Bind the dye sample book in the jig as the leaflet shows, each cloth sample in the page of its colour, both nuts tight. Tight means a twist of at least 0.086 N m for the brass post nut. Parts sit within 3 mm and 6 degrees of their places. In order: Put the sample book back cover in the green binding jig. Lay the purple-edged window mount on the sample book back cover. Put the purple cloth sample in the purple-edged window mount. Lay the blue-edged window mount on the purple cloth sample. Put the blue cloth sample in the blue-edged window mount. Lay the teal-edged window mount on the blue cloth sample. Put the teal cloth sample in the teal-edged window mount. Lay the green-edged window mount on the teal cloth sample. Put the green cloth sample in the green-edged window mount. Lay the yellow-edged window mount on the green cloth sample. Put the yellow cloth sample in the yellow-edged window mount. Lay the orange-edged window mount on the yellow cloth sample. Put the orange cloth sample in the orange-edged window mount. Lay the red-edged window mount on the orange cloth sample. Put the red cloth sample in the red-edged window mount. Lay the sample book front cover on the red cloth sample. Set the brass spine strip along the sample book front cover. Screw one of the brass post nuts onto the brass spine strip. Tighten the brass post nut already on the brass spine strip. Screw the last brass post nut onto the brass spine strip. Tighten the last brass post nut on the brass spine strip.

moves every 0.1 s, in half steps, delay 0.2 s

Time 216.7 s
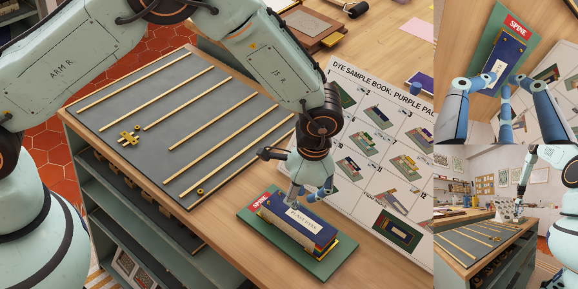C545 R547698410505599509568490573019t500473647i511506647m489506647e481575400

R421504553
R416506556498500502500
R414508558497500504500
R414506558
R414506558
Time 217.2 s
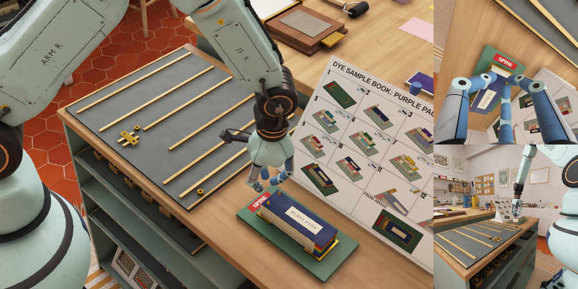C545 R528699423505600507569491572018t500473647i510506647m490506646e472568408

R414506556498500502500
R414506558497500504500
R416506558
R416508556499500504500
R414508558
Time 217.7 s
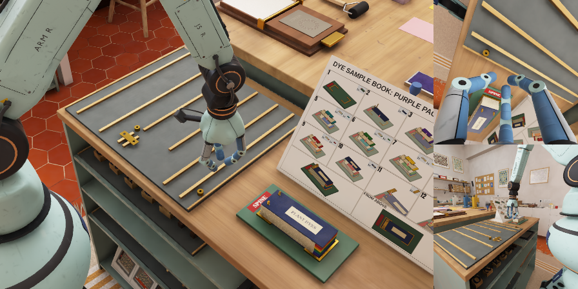C545 R504701439503600505569494572018t500473647i510506647m490506646e462563418

R414506558498502502500
R416506558498502502500
R416506558
R414506558499500504500
R414506558
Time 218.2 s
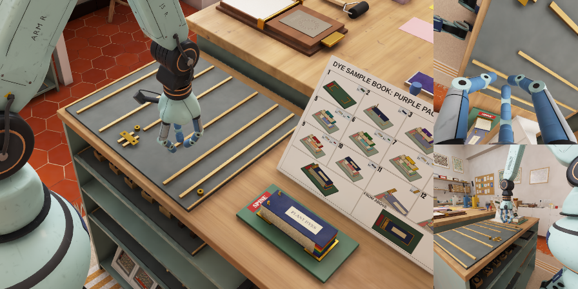C545 R480703455502600502570497572018t500473647i510506647m490506646e452562428

R416510556497500504500
R423514553
R432518546
R453526531
R475526516
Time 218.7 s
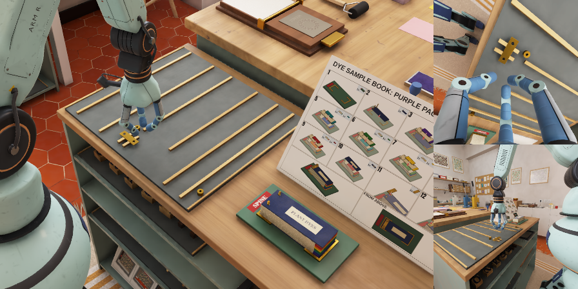C545 R457705471501600500570499572018t500473647i510506647m490506646e441563438

R491516507
R498506502500500502500
hold
R500500500
R500502500
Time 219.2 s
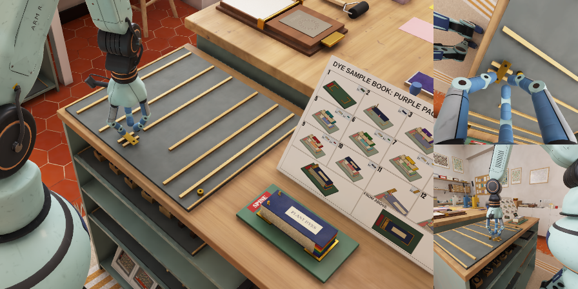C545 R450710475500600500570500572018t500473647i510506647m490506646e439567444

R500510500
R500516498
R500520498
R498520500
R500518500
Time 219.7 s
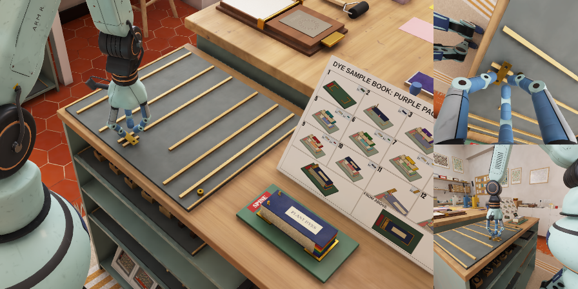C545 R450712475500600500570500572018t500473647i510506647m490506646e440568446

R500512500
R500506500
hold
hold
Rt500512500i499500500m501499500
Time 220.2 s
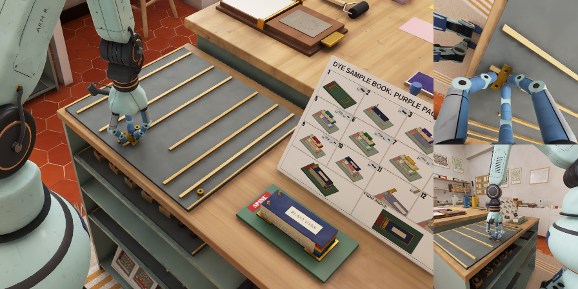C545 R450716475500600500570500572018t500473647i510506647m490506646e441571448

hold
Rt500513500
Rt500501498i495497498m504497498
Rt500502498i491494496m508495496
Rt500504496i489493494m511493494
Rt500505497m508494495
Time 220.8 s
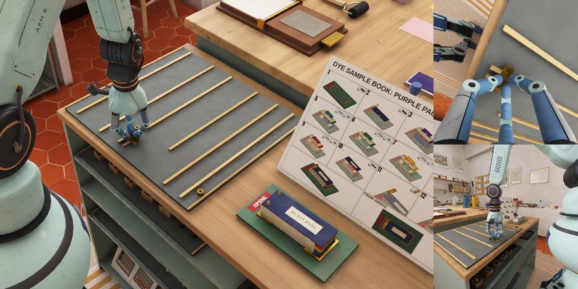C545 R450716475500600500570500572009t500485647i509506647m491506647e441571448

hold
hold
hold
R500492500
R500478500
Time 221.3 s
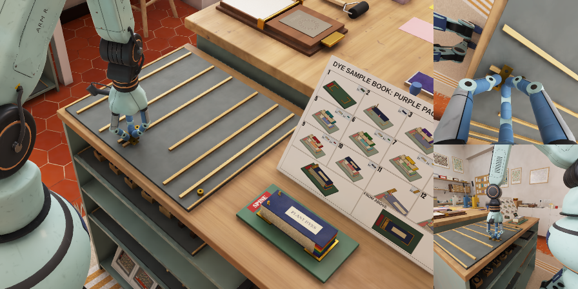C545 R450716475500600500570500572006t500482646i506504646m494504645e441571448

R507468495500498500500
R520466487500492500500
R536472477500482500500
R550478467500474500500
R559484461500468500500
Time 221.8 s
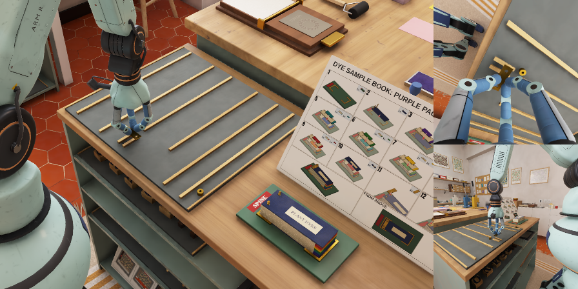C545 R453709473500600500566500575006t500482646i506504646m494504645e440567443

R563490457500464498500
R563494457498464498500
R565496458498464500500
R565496459498464500500
R563494457498464498500
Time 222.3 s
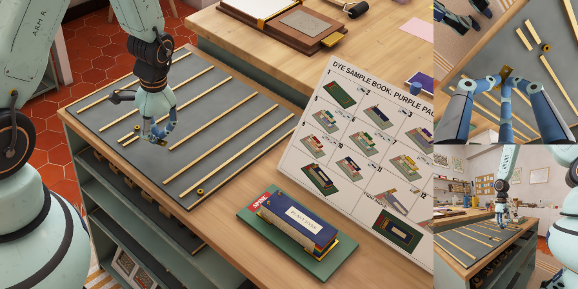C545 R470706462500600500540500592006t500482646i506504646m494504645e448564435

R563494457500464498500
R563494457500464498500
R565494458498464498500
R565494458498464500500
R563496457498464500500
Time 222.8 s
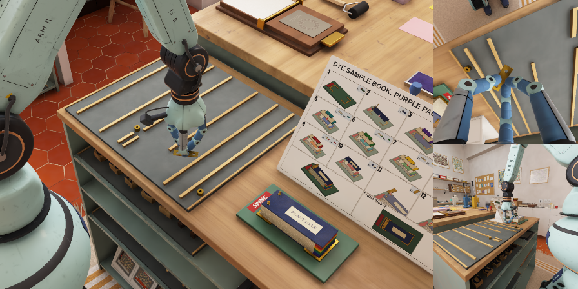C545 R487705450500600501506499600005t500482646i506504646m494504645e456564427

R563496457498464498500
R563494457500464498500
R563494457500464500500
R565494458498464500500
R563494457498464498500
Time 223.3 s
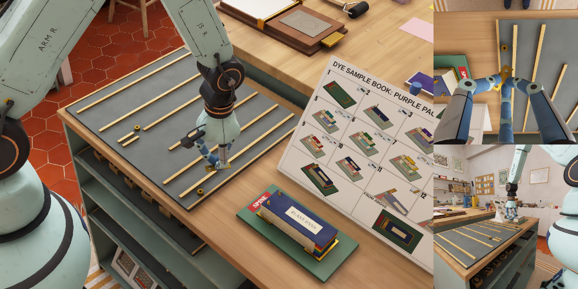C545 R505703438500600501472499596005t500482646i506504646m494504645e464565419

R563496457498464498500
R563496457498464498500
R561496459500466500500
R556498462500468500500
R547504469498476498500
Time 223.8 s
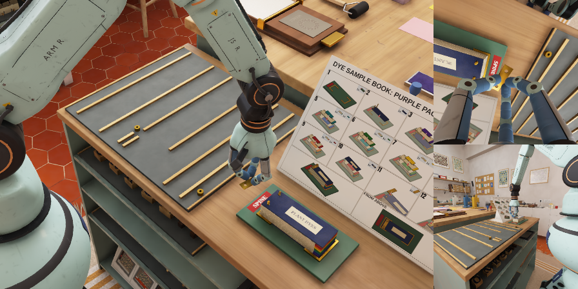C545 R523702426500600500441500581005t500482646i506504646m494504645e471569413

R534510477498486498500
R522510487500494500500
R509506493500498500500
hold
hold
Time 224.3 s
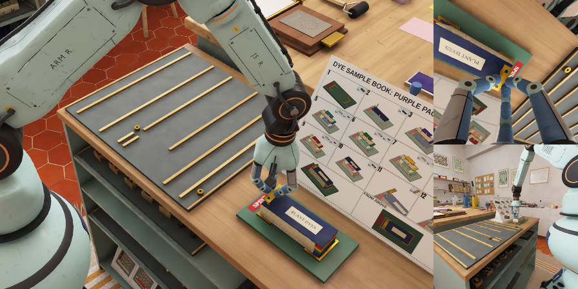C545 R533703419499600500429499570005t500482646i506504646m494504645e478574409

hold
hold
R500504502497500495500
R500506502495500493500
R500508502
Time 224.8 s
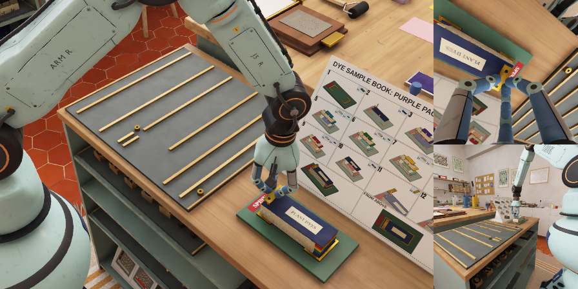C545 R533704419500600500429500570005t500482646i506504646m494504645e478574408

R500508500
R500506500
R502504500
hold
R500502502
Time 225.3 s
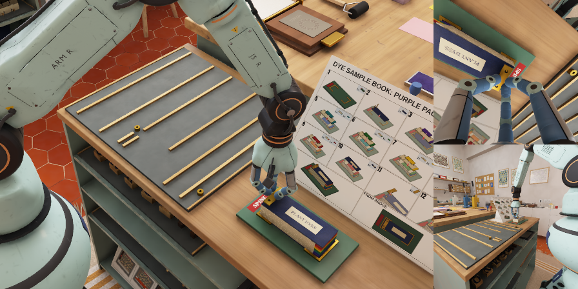C545 R533705420503600498429504570005t500482646i506504646m494504645e478574410

hold
R498502500
hold
R498502498
R500506498
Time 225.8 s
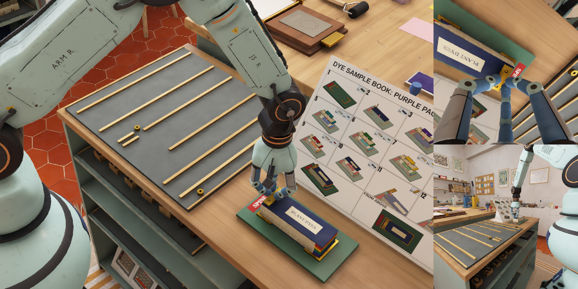C545 R532706420503600498429504570005t500482646i506504646m494504645e478575410

R500510500
hold
hold
hold
Rt500505498i494496496m506496497
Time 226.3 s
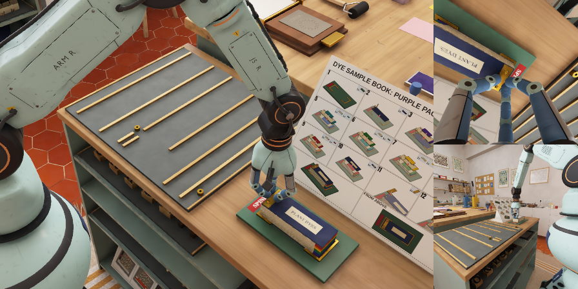C545 R532707420503600498429504570005t500482646i506504646m494504645e479576410

Rt500502499i502500499m499500499
Rt500498500i510505501m491505501
Rt500497500i512506501m488506501
Rt500496501
Rt500498501i505503501m495503501
R500498500
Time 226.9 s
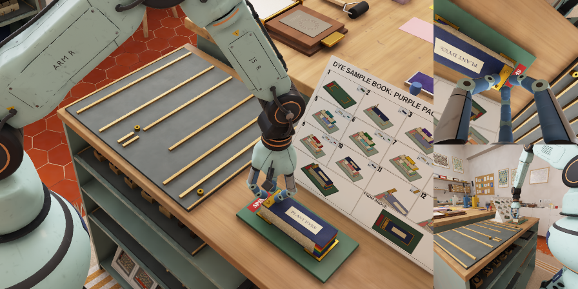C545 R532707420503600498429504570020t500480646i515508646m485508646e479576410

R500494500
R500488500
R500484500
R500486500
hold
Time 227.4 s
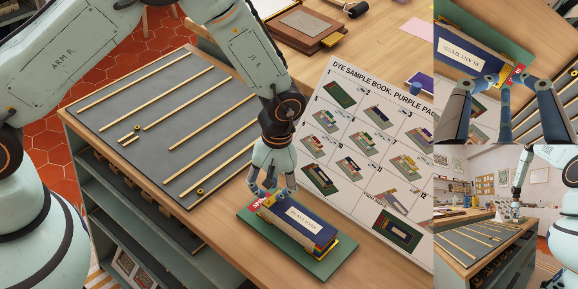C545 R532705420503600498429504570025t500479647i518510647m482510646e478575410

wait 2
Rt500497501i503502501m497502501
Rt500483505i516509505m484509505
Rt500466505i534520505m466520505
Rt500449500i545526500m456526500
Rt500456495i538522495m462522495
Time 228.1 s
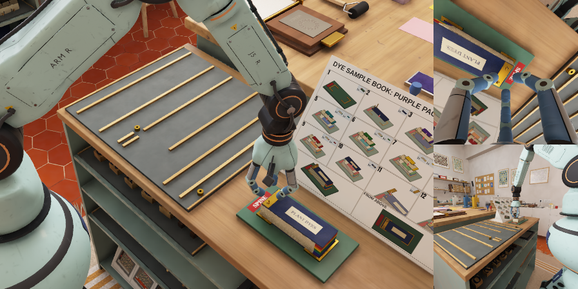C545 R532704420503600498429504570036t500473649i523513649m478513648e477574410

Rt500475494i522513494
Ri509505496
Rt500498499
hold
hold
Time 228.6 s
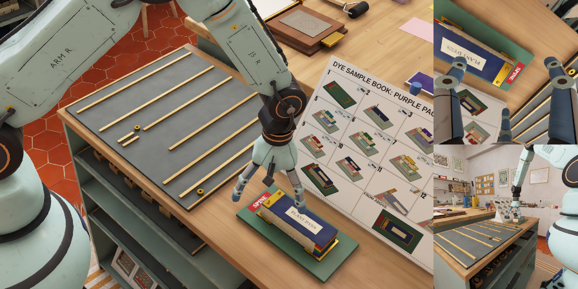C545 R532704420503600498429504570142t500419647i570540647m430541647e477574410

R500490500t500513500i490494500m510494500
R498482502
R491484505t500510499i491495499m509495499
R484490512t500506499i491495499m508495499
R472496522t500505500i490495500m509494500
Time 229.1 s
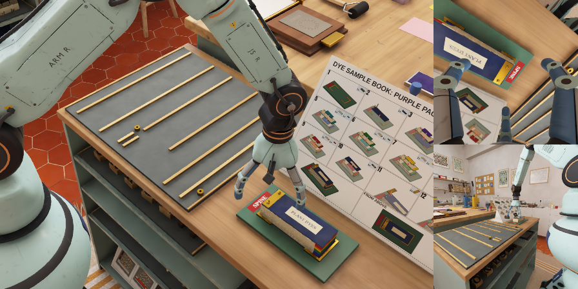C545 R532702420503600498429504570128t500429647i563536647m437536647e476572409

R463500531t500505500i489494500m510494500
R451504539t500506500i489494500m511494500
R442506546500502502500t500507500i490494500m510494500
R440508547502502502500t500508500i490494499m510494500
R438508549t500508500i490494495m510494496
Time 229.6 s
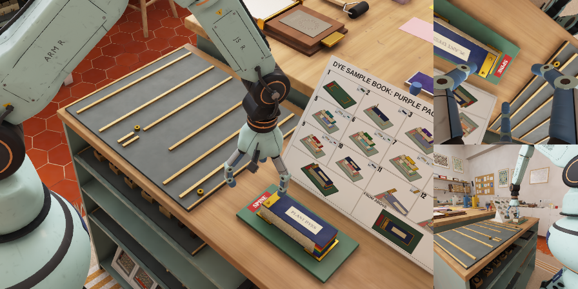C545 R524701427503600498429504570100t500438647i548528647m451528647e471569413

R438508549t500509500i490494491m510494492
R438508549t500509500i488493488m512493487
R438508549502502502500t500510497i490494491m511494490
R438506549t500512492i490494495m510494494
R440506549t500512489i491495498m509495498
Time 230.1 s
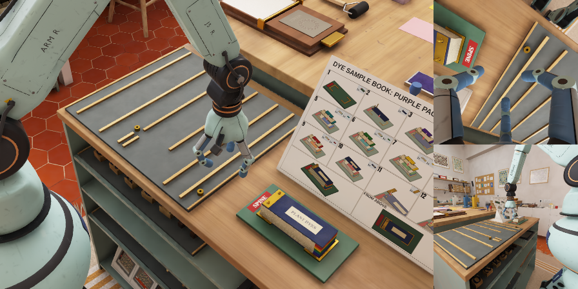C545 R507703440502600498429503571065t500451647i531518638m468518639e464567421

R438508549t500512489i495497499m505497499
R438508549502502502500t500510494i495497500m505497500
R438508549t500508497m504498500
R438508547t500506499
R436508549t500505500
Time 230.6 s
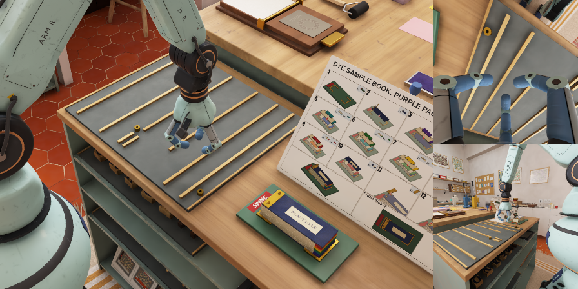C545 R489705454502600498431502572034t500470633i519511633m480511633e457566429

R438506549502502502500t500505500
R438506549i498499499m502499499
R438508549t500504498i495497497m505497497
R438508549t500501499i499499499m501499499
R440510547502502502500t500501501i502501501m498501501
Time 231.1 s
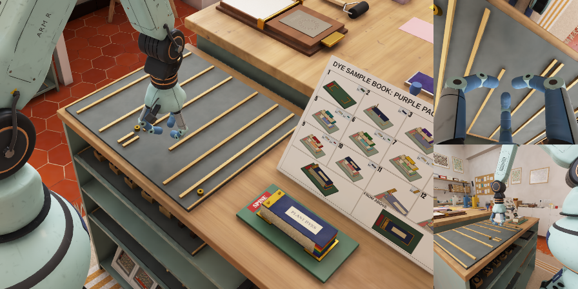C545 R472707467501600499431502573024t500479633i517510633m483510632e449566437

R443512544t500500501
R449516539
R461520532502500500500
R475524520
R486522510
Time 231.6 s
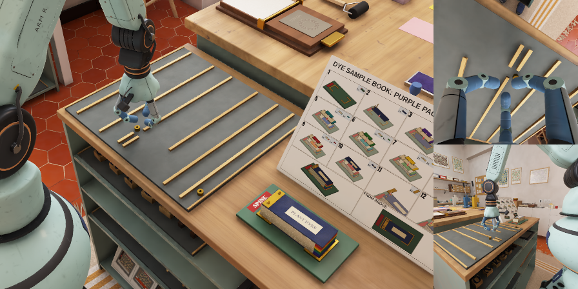C545 R456711480500600499432501573023t500480632i517510633m483510632e441569446

R495514503
hold
hold
R500508498500506502500
R500518498500510502500
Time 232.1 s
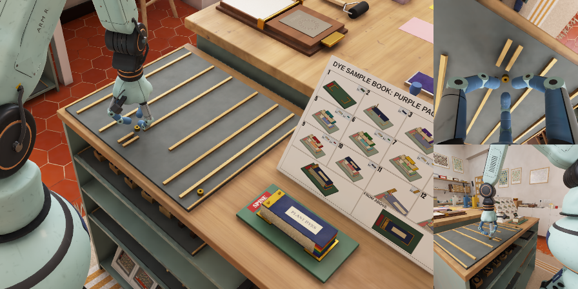C545 R452715483500600500432501573023t500481632i517510633m483510632e440573450

R502522500500508500500
R502520500
R500518500
R500512500
R500506500
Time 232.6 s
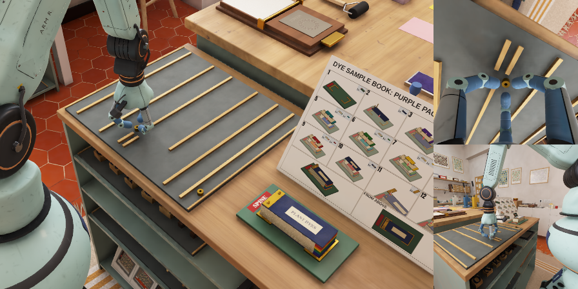C545 R453719483500600500436500577023t500481632i517510633m483510632e442576452

hold
hold
hold
Rt500505500i496498500m504498500
hold
Rt500505500i495498500m504498500
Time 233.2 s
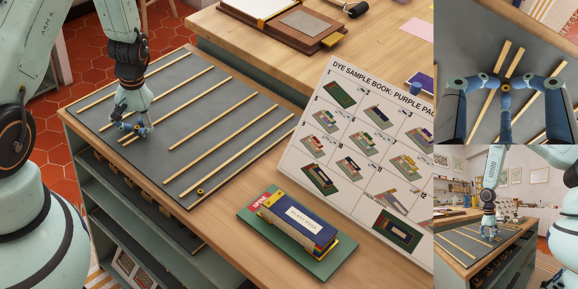C545 R453721483500600500436500577023t500481632i517510633m483510632e442577453

Rt500504500i496497500m504498500
Rt500499500i499499500m501500500
Rt500501499i497498498m503498498
Rt500503497i495497495m505497496
Rt500505497i493496495m507496495
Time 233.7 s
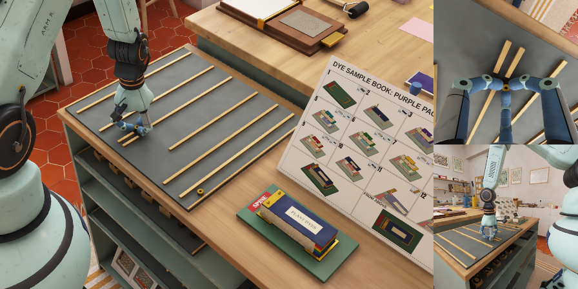C545 R453721483500600500436500577012t500486633i512507633m488507633e442577453

Ri494497496m506497496
hold
R500492500
R500478500i494496496
R507468495500496500500
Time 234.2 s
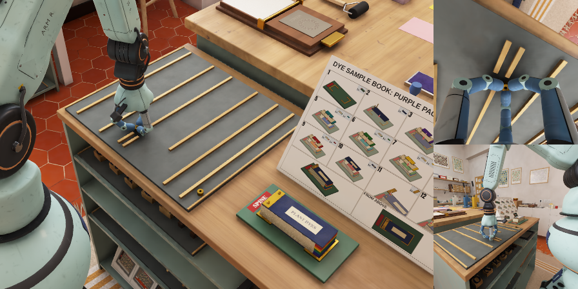C545 R453721483500600500436500577010t500487631i511506632m489506631e442577453

R519466485500492500500
R539468474500486500500
R559476459500482500500
R573482449500478500500
R580488444500476500500
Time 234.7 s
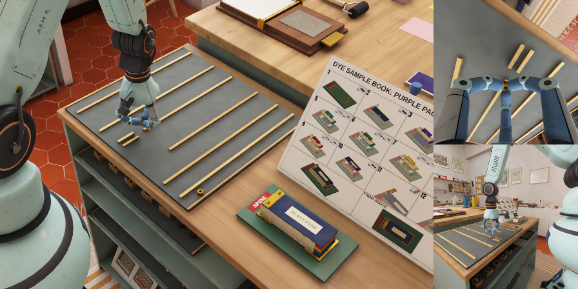C545 R459712479500600500430500571009t500487632i511506632m489506631e443571447

R580490442498476500500
R582490440498476498500
R584490440500476498500
R582492440500476498500
R584492440498474498500
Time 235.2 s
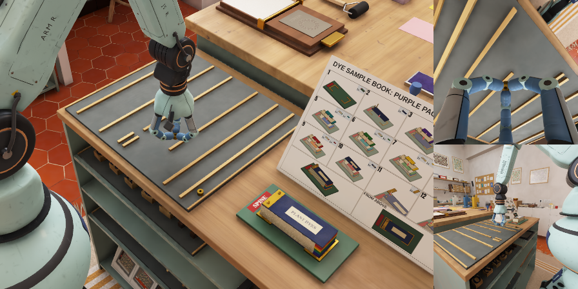C545 R481709463499600500416499554009t500487632i511506632m489506631e454568436

R584490442498474498500
R582490442498476500500
R582490440498476500500
R582492440498476498500
R582492440498476498500
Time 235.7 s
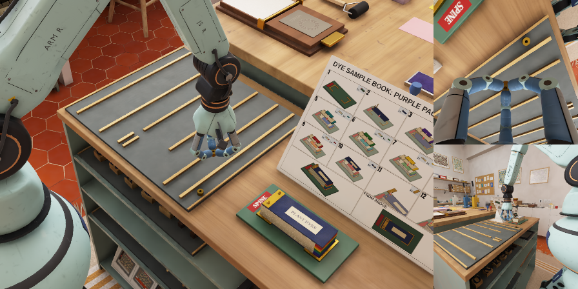C545 R504707446499600500406499533009t500487632i511506632m489506631e464569425

R582490442498476498500
R582490442500476500500
R580494444500476500500
R573498449498478498500
R557506460498484498500
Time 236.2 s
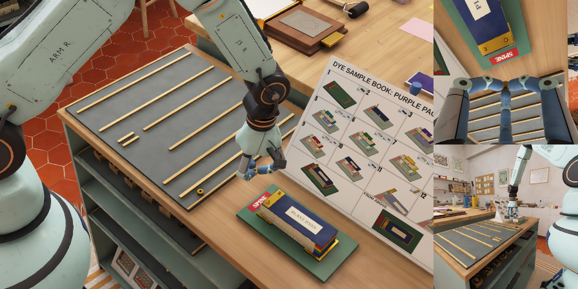C545 R526704429499600501401499510009t500487632i511506632m489506631e474572415

R539514474500490498500
R520516487500494498500
hold
hold
R500498500
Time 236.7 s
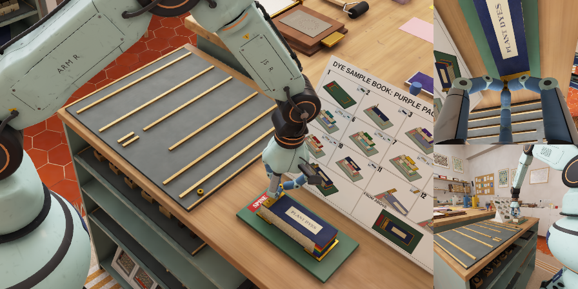C545 R538707421500600500400500498009t500487632i511506632m489506631e481578410

hold
R500502500
R500504500
R500506500
R500508500
R500508500
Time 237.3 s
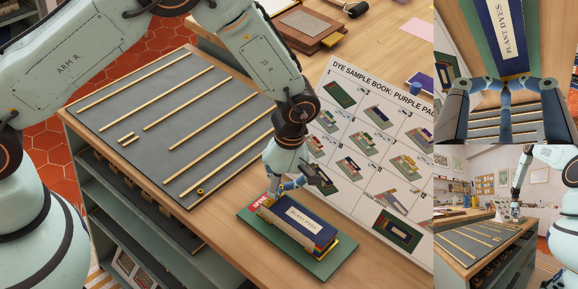C545 R538707421500600500400500498009t500487632i511506632m489506631e481579410

R500504498
R500502498
R500502502
hold
R498500502
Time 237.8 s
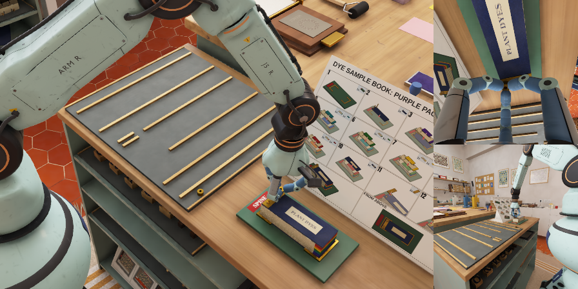C545 R538708421500600500400500498009t500487632i511506632m489506631e482579410

R498500500
R498500498
R500502498t500505497i494497497m505498498
R500506500
hold
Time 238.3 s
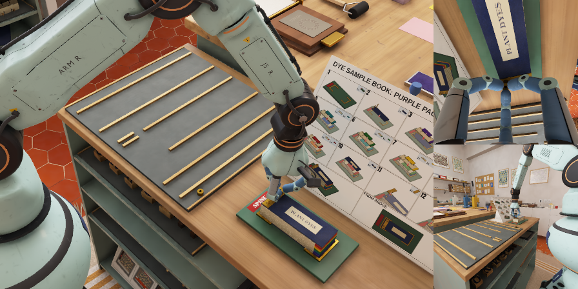C545 R537709421500600500400500498009t500487632i511506632m489506631e482579410

R500506500
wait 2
R500506500500544502500
R500506500500588502500
R500506500500602500500
R500506500500606500500
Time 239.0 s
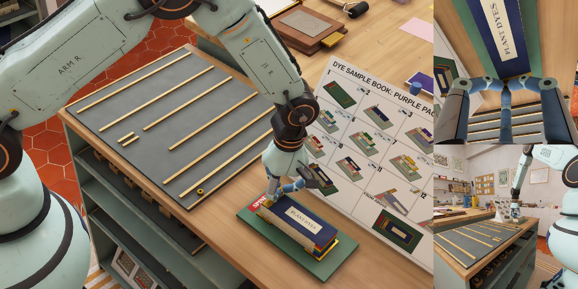C545 R538709421500600500401500512009t500487632i511506632m490507631e482580410

R500506500500604500500
R500506500500604500500i493498496m504496498
R500506500502604500500
R500506500502604500500
R500506500500604502500
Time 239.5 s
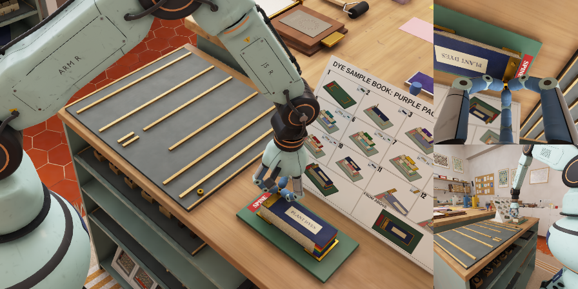C545 R538709421500600500455500589009t500487632i511506632m490507631e482580410

R500506500500604502500
R500506500500606500500
R500506500500604500500
R500506500502604500500
R500506500502606500500
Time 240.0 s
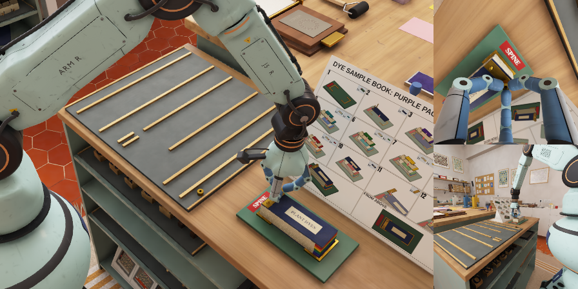C545 R538709421500600500550500587009t500487632i511506632m490507631e482580410

R500506502500606500500
R500506502500604500500
R500506500502604500500
R500506500502604500500
R500506500500602500500
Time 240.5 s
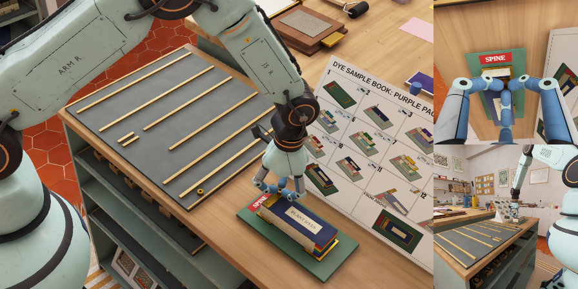C545 R538709421500600500600500507009t500487632i511506632m489506631e482580410

R500506500500606500500
R500506500502606500500
R500506500502604500500
R500506500500604500500
R500506500500606500500
